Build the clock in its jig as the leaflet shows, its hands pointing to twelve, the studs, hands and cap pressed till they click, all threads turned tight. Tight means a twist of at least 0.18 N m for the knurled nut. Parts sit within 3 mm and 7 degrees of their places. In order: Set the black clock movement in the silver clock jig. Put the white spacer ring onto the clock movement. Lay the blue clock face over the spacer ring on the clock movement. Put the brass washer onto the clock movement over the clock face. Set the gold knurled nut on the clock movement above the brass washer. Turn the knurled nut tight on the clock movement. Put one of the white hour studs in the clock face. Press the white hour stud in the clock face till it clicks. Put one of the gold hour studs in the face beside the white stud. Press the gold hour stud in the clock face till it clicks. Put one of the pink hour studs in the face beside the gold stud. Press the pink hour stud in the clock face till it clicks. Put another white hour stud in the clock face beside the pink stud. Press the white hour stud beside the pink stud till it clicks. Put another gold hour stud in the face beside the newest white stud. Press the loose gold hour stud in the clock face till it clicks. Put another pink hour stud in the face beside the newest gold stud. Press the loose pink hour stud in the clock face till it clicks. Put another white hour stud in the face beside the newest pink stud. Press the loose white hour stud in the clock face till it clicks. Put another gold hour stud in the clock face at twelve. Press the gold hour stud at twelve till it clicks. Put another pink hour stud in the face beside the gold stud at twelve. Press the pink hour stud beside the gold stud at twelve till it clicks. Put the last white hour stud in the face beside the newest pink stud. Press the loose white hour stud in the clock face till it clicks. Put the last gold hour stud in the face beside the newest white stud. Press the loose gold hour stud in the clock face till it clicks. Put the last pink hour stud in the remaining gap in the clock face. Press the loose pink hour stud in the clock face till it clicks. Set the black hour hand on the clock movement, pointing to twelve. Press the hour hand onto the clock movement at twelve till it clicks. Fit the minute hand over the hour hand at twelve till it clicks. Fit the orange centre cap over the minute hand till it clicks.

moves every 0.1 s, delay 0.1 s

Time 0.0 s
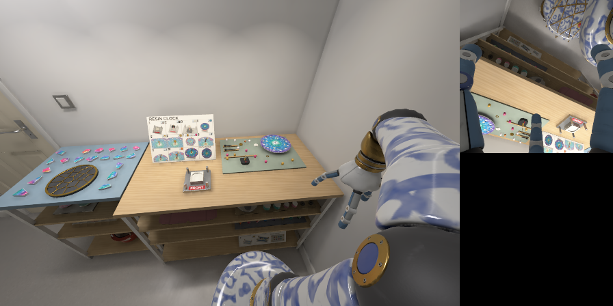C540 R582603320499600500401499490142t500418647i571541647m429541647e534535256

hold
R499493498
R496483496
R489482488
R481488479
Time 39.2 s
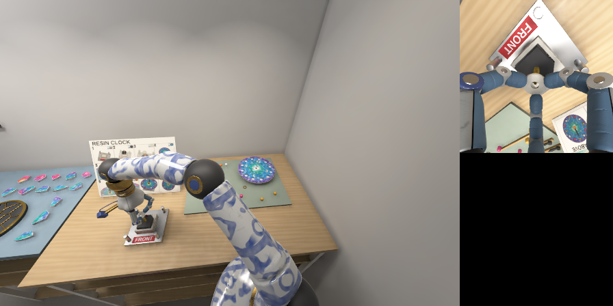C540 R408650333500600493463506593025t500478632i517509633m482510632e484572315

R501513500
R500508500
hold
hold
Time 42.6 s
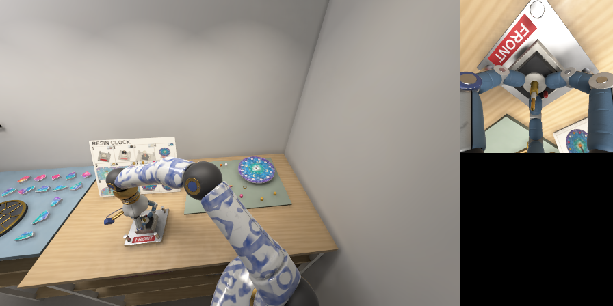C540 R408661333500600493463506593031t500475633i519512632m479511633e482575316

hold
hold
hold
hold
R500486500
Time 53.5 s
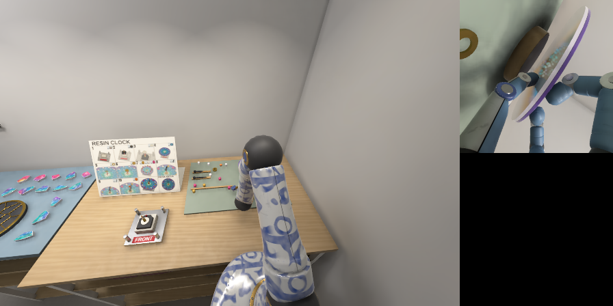C540 R532660400531532590511405530013t500496649i517511608m483511608e519561325

R500487500500500500500t500515492i500497499
R500488500500500500500t500515491
R501492500t500515491
hold
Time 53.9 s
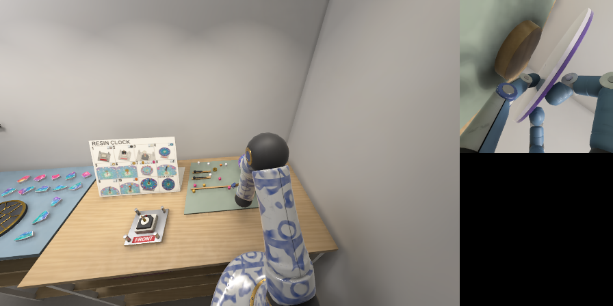C540 R532655400531534589511406532011t500498648i517510608m483510608e520557321

Rm501498500
Rt500514492
Rt500514491i500498501
R497495497
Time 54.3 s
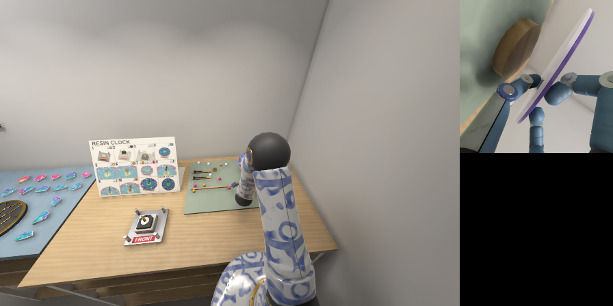C540 R533655400531534589511406532010t500499647i517509607m484510607e521556320

R489484492500499500500m500498501
R479478486500498500500i500499501
R469481478500497500500
R462489473500496500500
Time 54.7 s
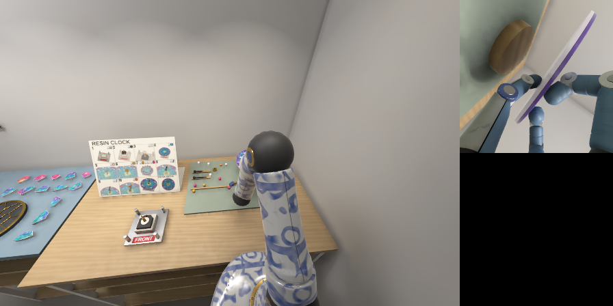C540 R528649397529535589511406533009t500500647i517509608m484509608e520552314

R459491472500496500500
R458491472500495499500t500512492
R458491471500495499500
R458492471500496500500m499500501
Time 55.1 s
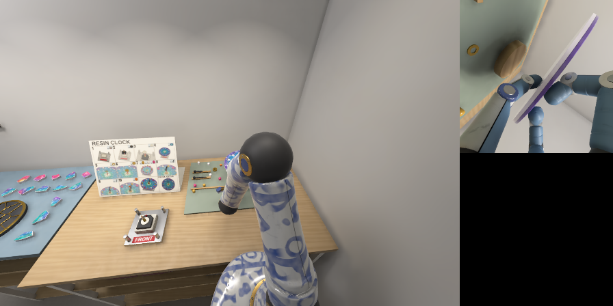C540 R511645385523536590509407535009t500501647i517509608m484509608e515547305

R458492471500496500500i500499502m499500502
R459493471500496500500
R458493471501495500500i500500502
R458494472501495500500
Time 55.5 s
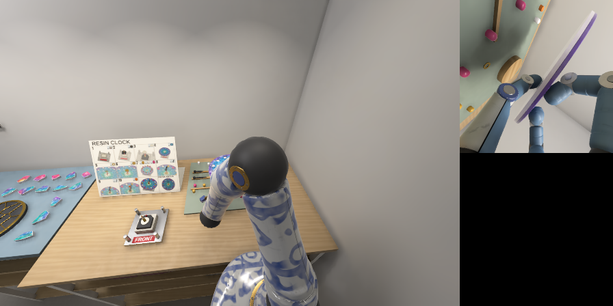C540 R493643372518537591507407536009t500500647i516509608m483510608e510545298

R458495471500495500500
R458496471500496500500
R458496471501496500500i501499501
R458498471501495500500
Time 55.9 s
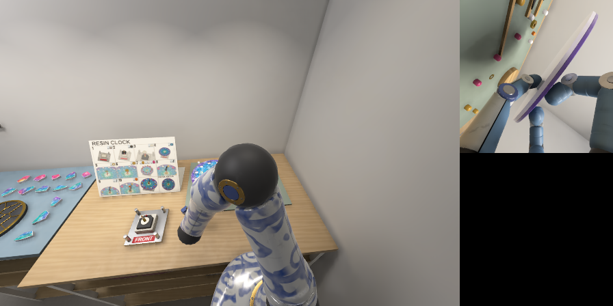C540 R475640360511537592504407537010t500500647i516510608m483510608e504545293

R459499471501495500500i501498501
R459500471501496500500
R458500471501496500500i501498501e478511500
R458501471501495500500
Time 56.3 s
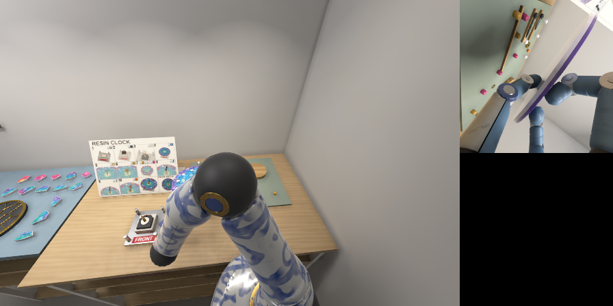C540 R457640348505537593502407537010t500500647i516510608m483510608e496548291

R459502471502495501500t500513491
R459503471502495500500i501498501
R458503471502495500500
R459504471501495500500
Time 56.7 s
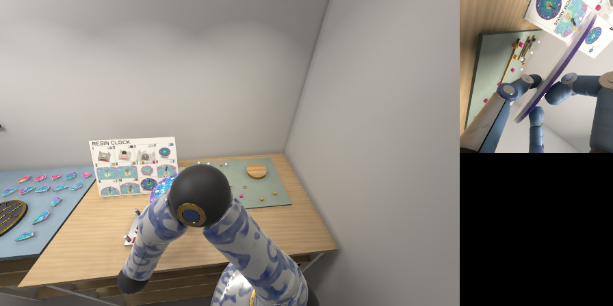C540 R439642335499536593499407536010t500500647i516510608m483510609e486554290

R459504471501495500500
R459503471502495501500
R458504471502495501500m500498500
R464506475502495500500
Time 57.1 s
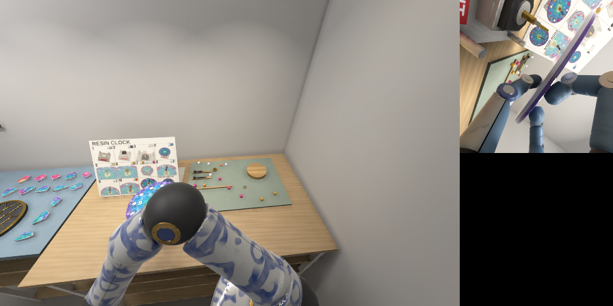C540 R421643323493536593497407536010t500500647i517509608m483510609e476561286

R478509485
R491509493i501499502
R498505498
hold
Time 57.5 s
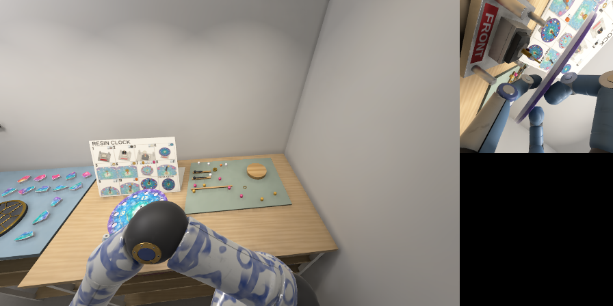C540 R410647315489535593496406535009t500500646i517509608m484509608e469568282

hold
hold
hold
R500503500501499500500t500513492
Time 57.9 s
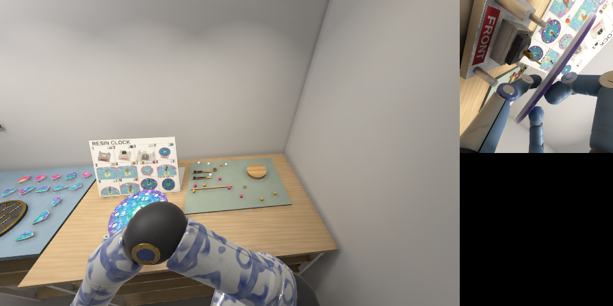C540 R410647315489535593496406535009t500500646i517509608m484509608e468569283

R500506500500498500500
R501507500500498501500t500512492m499499501
R501507500500498501500i500500501
R500508499t500513492
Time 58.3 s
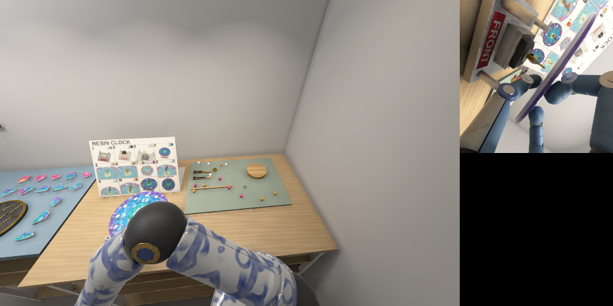C540 R410650315487535593496406535009t500500647i517509608m484509608e468569283

R500508499
R500507500
R501507500500500500500
R501508500i501498501
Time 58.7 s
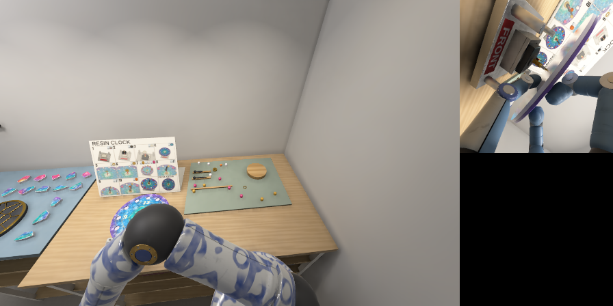C540 R410654315486536592495407535010t500500647i516510608m483510609e467571283

R500508500m500499500
R500505500
R500503501i501498501
R500501500
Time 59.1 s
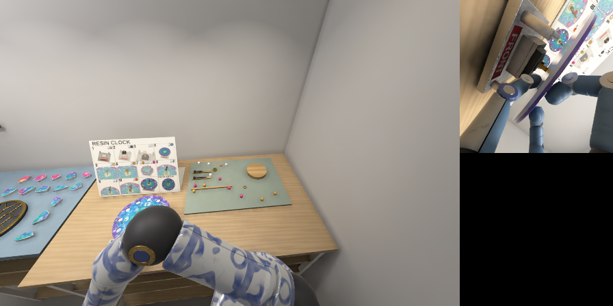C540 R410657315486536592495407536010t500500647i517510608m483510608e465573283

R499500499
R500500498
R501500498
R502500499
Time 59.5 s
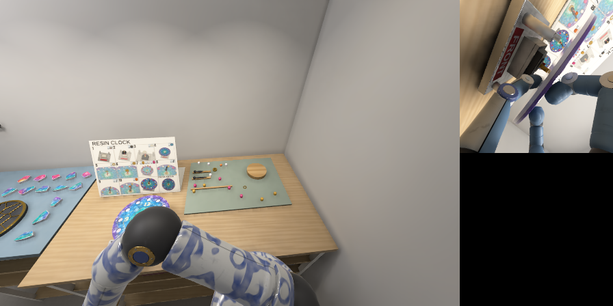C540 R410658315486536592495407536010t500500647i517510608m484510608e465574283

R502500500
R502500501i500498501
R501500501
R500500501m499498500
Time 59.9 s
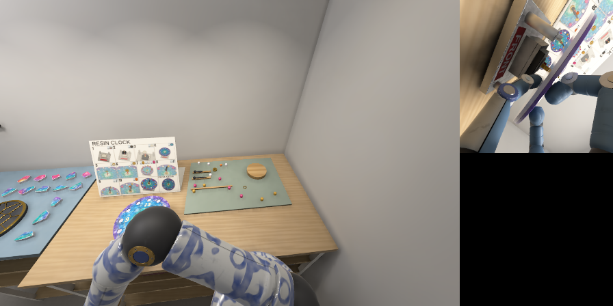C540 R410658315486536592495407536010t500500647i517510608m484510608e465574283

R499500501
R498500500
R499500499
R500500498
